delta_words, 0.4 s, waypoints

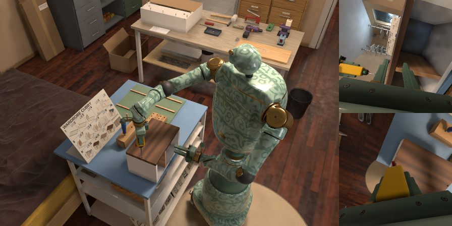R -158 1209 1069, -3 100 0, -21 -1 98, 42. L 40 1378 1140, -90 0 44, 0 100 1, 34. Base. Camera 1562, 0 69 72, 100 0 0

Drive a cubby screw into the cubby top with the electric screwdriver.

R down 18 cw 1 close 10 L left 2 down 1 near 1 tipaway 0 B500500500
